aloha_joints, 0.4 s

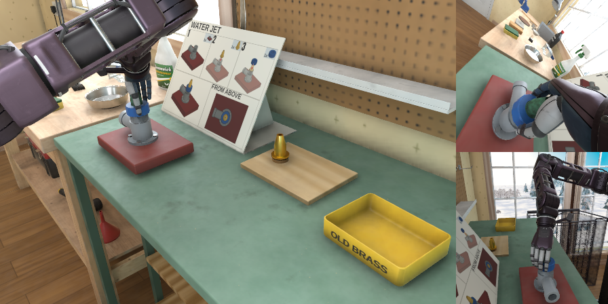R joints 110 24 -124 98 83 -30 36, 536 10 125, 0 -1 -100, 70 71 -1, 51, tips 12 8 104, 18 73 105, 2 72 106, -11 66 102, -23 67 92. Torso joints 680. Base. Camera -213 -718 515, 75 47 -47, 50 -87 -7
[1.919, 0.421, -2.168, 1.713, 1.447, -0.526, 0.626, 0.64, 0.012, 0.008, 0.104, 0.018, 0.073, 0.105, 0.002, 0.072, 0.106, -0.011, 0.066, 0.102, -0.023, 0.067, 0.092, 0.680, 0.000, 0.000, 0.000]

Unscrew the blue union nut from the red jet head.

[1.636, 0.451, -1.777, 1.385, 2.076, -0.890, -0.733, 0.45, 0.015, 0.038, 0.099, 0.017, 0.055, 0.104, 0.004, 0.062, 0.103, -0.010, 0.063, 0.102, -0.023, 0.067, 0.092, 0.680, 0.000, 0.000, 0.000]
